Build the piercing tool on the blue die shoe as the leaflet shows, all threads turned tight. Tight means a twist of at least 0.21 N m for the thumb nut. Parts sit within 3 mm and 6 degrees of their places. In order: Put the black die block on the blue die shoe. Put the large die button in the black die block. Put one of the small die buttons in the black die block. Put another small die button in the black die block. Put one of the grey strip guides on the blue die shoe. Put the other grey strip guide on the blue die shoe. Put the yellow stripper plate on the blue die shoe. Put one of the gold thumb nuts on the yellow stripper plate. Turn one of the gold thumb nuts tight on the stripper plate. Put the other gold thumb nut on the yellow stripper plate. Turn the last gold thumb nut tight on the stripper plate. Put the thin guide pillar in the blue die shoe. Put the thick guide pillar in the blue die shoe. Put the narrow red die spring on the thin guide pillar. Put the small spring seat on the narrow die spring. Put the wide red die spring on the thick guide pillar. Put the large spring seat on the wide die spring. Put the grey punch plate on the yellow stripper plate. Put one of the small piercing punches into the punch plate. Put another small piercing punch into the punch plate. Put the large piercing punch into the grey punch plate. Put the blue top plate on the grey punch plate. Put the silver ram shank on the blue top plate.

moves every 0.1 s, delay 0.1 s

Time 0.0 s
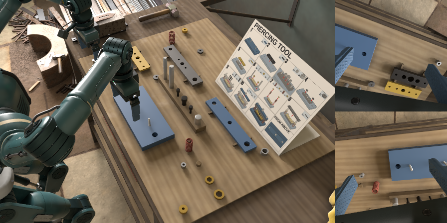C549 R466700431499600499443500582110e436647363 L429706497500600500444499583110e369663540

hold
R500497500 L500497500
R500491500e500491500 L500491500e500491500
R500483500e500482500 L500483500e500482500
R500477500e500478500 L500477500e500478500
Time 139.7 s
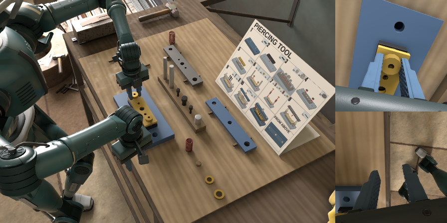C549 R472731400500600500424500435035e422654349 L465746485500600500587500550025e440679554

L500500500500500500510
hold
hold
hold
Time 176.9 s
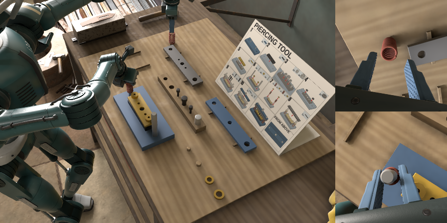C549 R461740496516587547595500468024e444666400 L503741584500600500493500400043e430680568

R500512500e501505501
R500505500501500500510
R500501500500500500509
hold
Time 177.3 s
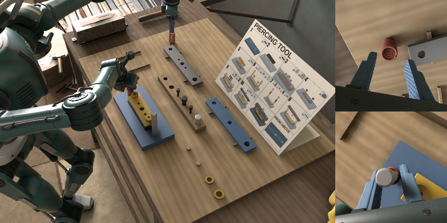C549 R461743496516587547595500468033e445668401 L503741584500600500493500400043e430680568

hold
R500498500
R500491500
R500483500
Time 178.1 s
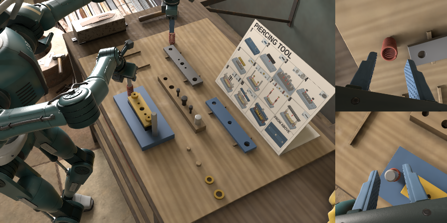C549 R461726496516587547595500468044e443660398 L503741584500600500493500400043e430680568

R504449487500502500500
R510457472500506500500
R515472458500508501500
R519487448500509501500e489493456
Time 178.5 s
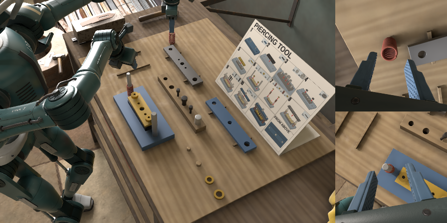C549 R465707481520587546592500460044e439652386 L503741584500600500493500400043e430680568

R522496444500511500500e487496454
R524499444500512500500e486500457
R527500445500513500500
R529500446500514500500
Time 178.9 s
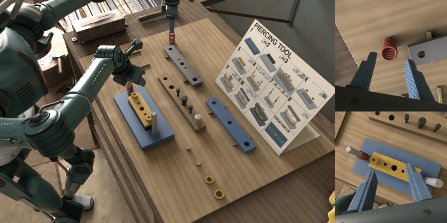C549 R476706456528586542582500443044e432652367 L503741584500600500493500400043e430680568

R532500447499515500500 L500500500
R535501448499515501500
R538502451500516501500
R540505453500516500500
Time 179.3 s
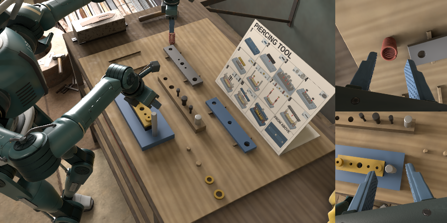C549 R490706436536587535569501427044e428655356 L503741584500600500493500400043e430680568

R542508456499516500500e499505495
R544511459499515500500e503505501
R545517463500515499500
R544523465500515499500
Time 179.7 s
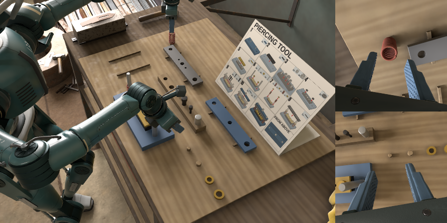C549 R509712418543587525550501413044e429659355 L503741584500600500493500400043e430680568

R542531468500514500500
R538538473499513500500
R530544479499511499500
R523547485500510499500
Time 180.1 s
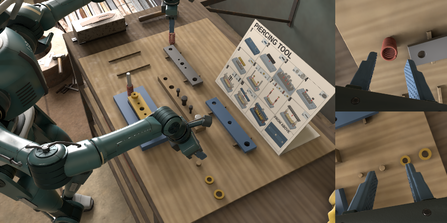C549 R525728405546587516532500405044e435668360 L503741584500600500493500400043e430680568

R516544490500508499500
R509539495500506499500
R504531499500505499500
R502524500500503500500
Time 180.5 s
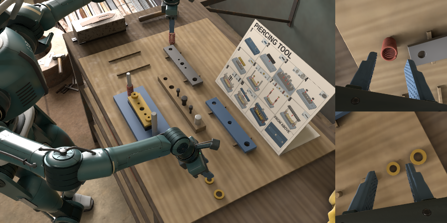C549 R530746402548587511521500402044e438677364 L503741584500600500493500400043e430680568

R501515500
R500508501
R500503501
hold
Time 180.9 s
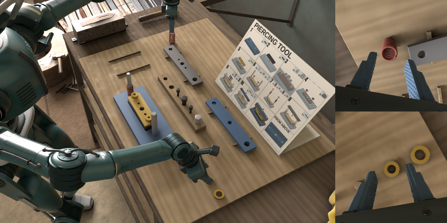C549 R530750402548587511521500402044e439680365 L503741584500600500493500400043e430680568

R500500500
hold
R500501500
R501504501
R503509502
R505514502
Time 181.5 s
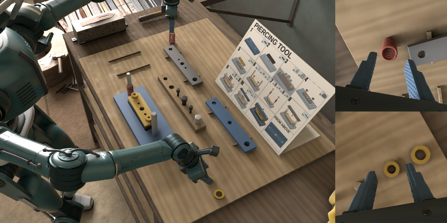C549 R530751402548587511521500402044e439681366 L503741584500600500493500400043e430680568

R505518502501500500500
R505516501
R503513501
R502509501
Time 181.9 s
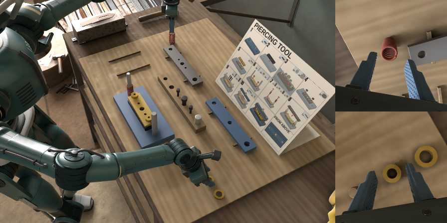C549 R533758402548587511521501402044e441686369 L503741584500600500493500400043e430680568

R501505500500500499460
R501501500500500499460
R500500500500500500460
R500500500500500500466
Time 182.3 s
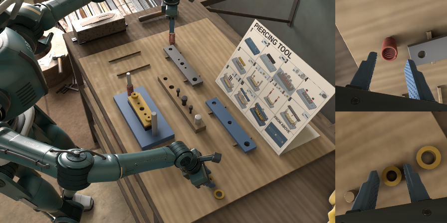C549 R533760403549587511521501402029e441687370 L503741584500600500493500400043e430680568

hold
hold
R500500500
R500495500
R499488500e500489499 Le500501500
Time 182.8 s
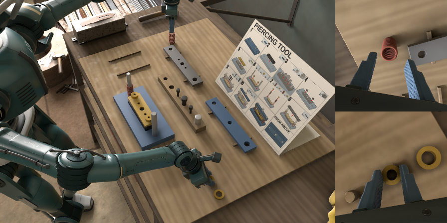C549 R533759403548587511521501402027e441687369 L503741584500600500493500400043e430680568

R498479502500498500500 Le500496499
R496472506500496500500
R490466513500494500500
R484462521500492500500
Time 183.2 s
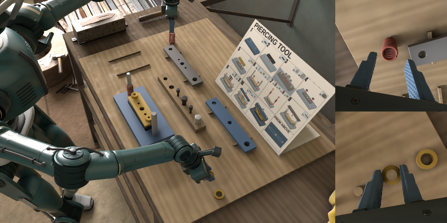C549 R531747406548587514526501404027e439679366 L503741584500600500493500400043e430679567

R477465530500489501500
R472470537500488501500
R469476541500487500500
R467480543500486500500e497482501
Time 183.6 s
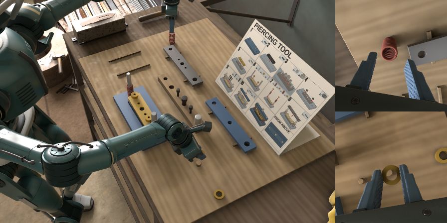C549 R521735419545587521541501409027e437670364 L503741584500600500493500400043e430679567

R466484545500485500500e499486504
R465488546500484500500e501489507
R464490546500483500500
R464490546500484500500
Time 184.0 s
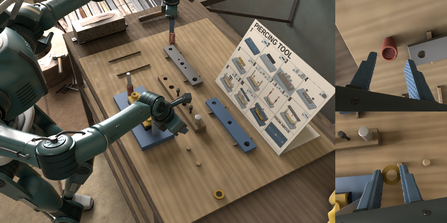C549 R506728439540587531561500421027e437664366 L503741584500600500493500400043e430679567

R464490546500484501500
R465490546500484501500
R465490545500484500500
R464490545500485500500
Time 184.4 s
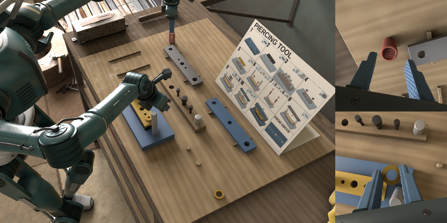C549 R490724459531587539578500438027e439662374 L503741584500600500493500400043e430679567

R464490545500486500500e504492524
R464490545500486500500e504492527
R466491543500488500500e504495528
R468492540501490500500e503495528
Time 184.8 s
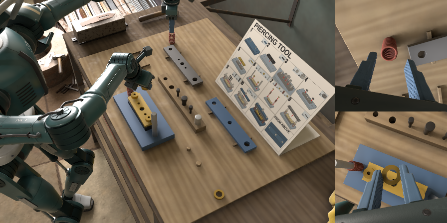C549 R474719479522587544590500456027e441659386 L503741584500600500493500400043e430679567

R472496535501492500500
R477500529500494500500
R483506520500496500500
R489510513500497500500
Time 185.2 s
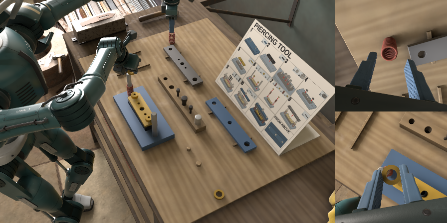C549 R463718494517587547594500467027e442658396 L503741584500600500493500400043e430679567

R495509506
R499506502
hold
hold
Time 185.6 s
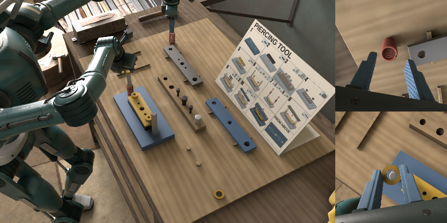C549 R461721496516587547595500469027e442659398 L503741584500600500493500400043e430679567

hold
R500501498501500500500
R499503498
R499503498501500500500
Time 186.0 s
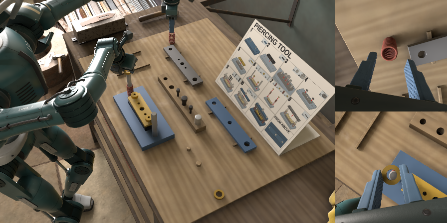C549 R461722496516586548595500469027e443659397 L503741584500600500493500400043e430679567

R500502499
R500502500
R500502500
R500503500
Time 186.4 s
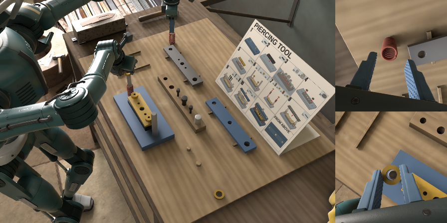C549 R461723495516586548595500469027e443660396 L503741584500600500493500400043e430679567

R500504500
hold
hold
hold
R500503500 L500502500
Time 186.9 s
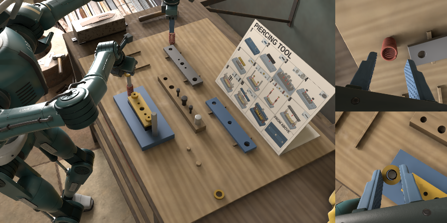C549 R461724496516586548595500469027e443660396 L503741584500600500493500400043e430679567

R500507500 L500505500500499500500
R500511500 L500509501
R500512500 L500511501
R500513500 L501511500501500500500
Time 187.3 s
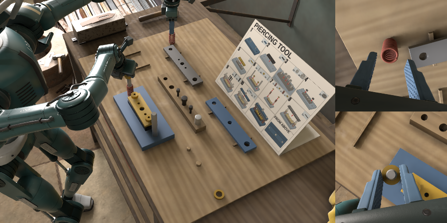C549 R461729496516586548595500469027e443662397 L503745584500600500494500400043e430680567

R500514500 L501510500
R500514500 L500511501
R500514500 L500511501
R500514500 L500509500
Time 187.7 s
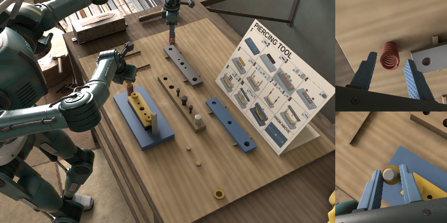C549 R461735496516586548595500469027e444665398 L503750584500600501494501400043e431683567

R500513500 L499507500
R500509500 L500505500
R499505500
hold
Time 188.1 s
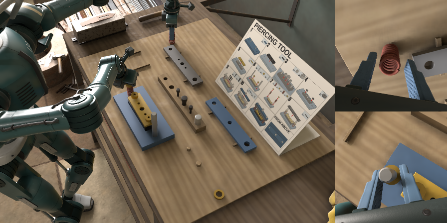C549 R461738496516586548595500468027e445667398 L503751584500600501494501400043e431684566

L500500500
R500501500500500500510 L500501500500500500460
L500501500500500501460
L500500500500500501460
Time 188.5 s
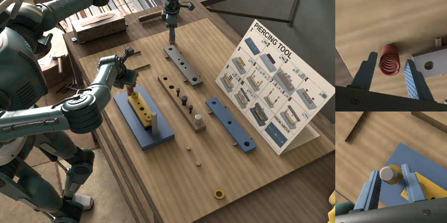C549 R460739496516586548595500468037e445667398 L503752584499600501494501400030e431684566

L500499500500500500467
hold
L500500500
hold
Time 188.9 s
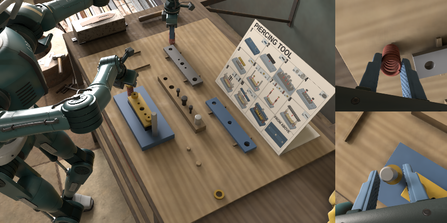C549 R460739496516586548595500468037e445667398 L503752584499600501494501400029e431684566

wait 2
R500492500 L500494500
R500482500 L500487499500501500500
R500472500e496484497 L499478494500503500500
R500464499500500500511e495481496 L498473487500505500500
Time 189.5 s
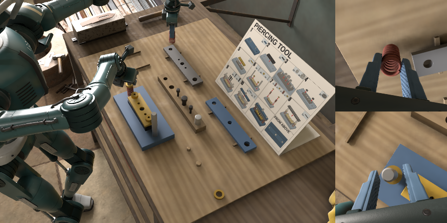C549 R460733496516586548595500469037e444664397 L503748584499600501493501400029e430681567

R503455496500502500500e493478492 L497470476500507500500
R507450491500505500500 L496470464499509500500
R515454480500507500500 L494474453499511500500
R524462469500509500500 L493478447500513501500
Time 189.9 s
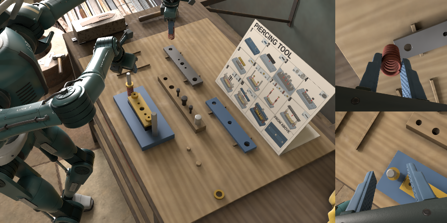C549 R464711491519586547593500462048e440654392 L500734568500600501479501402029e426675571

R531473460500511501500 L494483443500515501500
R534483455500512501500 L494486441499516500500
R535490453500513500500 L494487440499516500500
R535495453499514500500 L494488441499517501500
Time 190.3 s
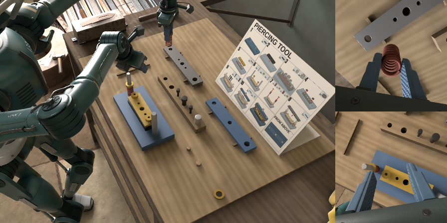C549 R476703474526586544586501449048e437652378 L498728546500600501459501409029e427672569

R536498452499515500500 L493488441500518501500e513490485
R537500452500516500500 L494488441500519500500e515489482
R536500452500516500500 L494487441499519500500e516489479
R535501451500516500500 L493488441499518500500
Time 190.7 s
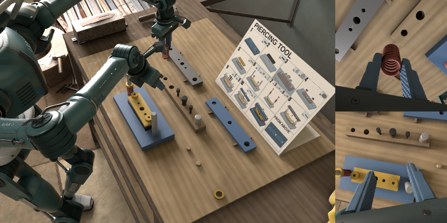C549 R494702450536586535569501428048e434653368 L494721517500600501433500426029e434667561

R535501451500517500500 L493488442499518500500
R536502451499517500500e496502490 L493487441499518500500
R536505452499517500500e497501493 L493488441500517500500
R535507452500517500500 L493488441500516500500
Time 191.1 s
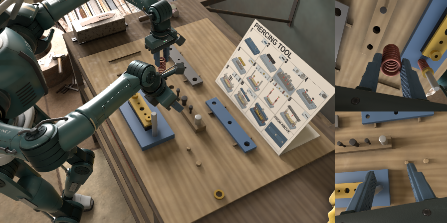C549 R508703431542587526551501414048e432655363 L491717494500600500417500444029e442663547

R534512453500516500500 L493488442499516500500
R533517454500516500500 L493488442499515500500
R532522455499515500500 L494488444500513500500
R530527457499515499500 L494490447500511500500
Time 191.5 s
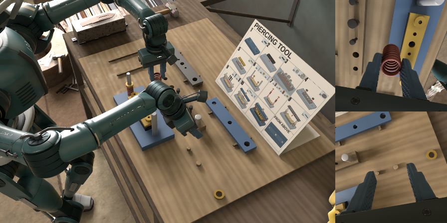C549 R522709410547587515529501404048e434660362 L487711468500600500406500465029e448661529

R527535462500514499500 L494494453499509500500
R523541468500513500500 L495499462499507499500
R518546475500512500500 L497505473500505499500
R513547482500510499500 L498509482500503500500
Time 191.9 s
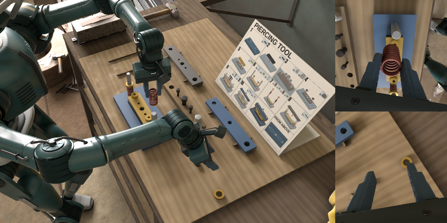C549 R534728393549587504506501400048e438670365 L485710448500600500402500479029e450660514

R509544489499508499500 L499509491
R505538495499506500500 L500506498500501500500
R502531497500504500500
R501523499500503500500
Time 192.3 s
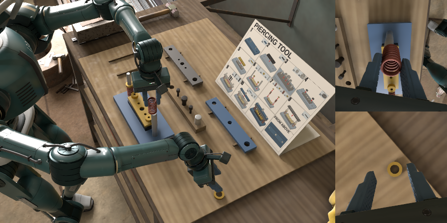C549 R537744389549587499497500400048e440679368 L485713446500600500402500480029e450662512

R500514499
R500508500
hold
hold
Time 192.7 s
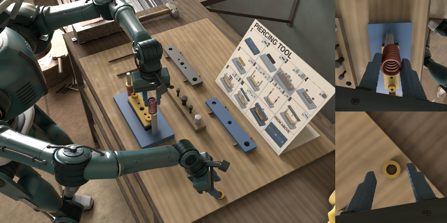C549 R537750389549587497495500400048e441682369 L485713446500600500402500480029e450662512

hold
L502502499
L504505499
L503504499
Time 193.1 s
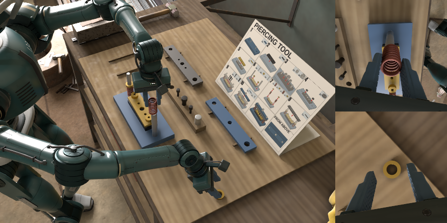C549 R537749389549587498495500400048e441682369 L485714446500600500402500480029e450663511

L501502500
L500502500
L500502500
L500503500
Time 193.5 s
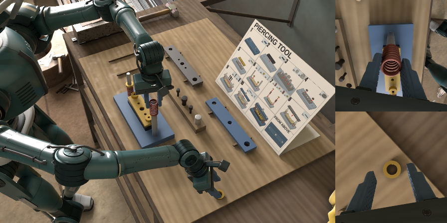C549 R537749389549587498495500400048e441682369 L486715445500600500402500480029e450663511

L500504500
hold
hold
hold
R500502500 L500503500
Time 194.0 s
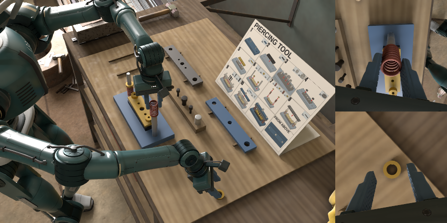C549 R537749389549587498495500400048e441682369 L486716445500600500402500480029e451663511

R501504500 L500508500
R502507501 L500516500
R503509501 L500522500
R503509500 L501525500
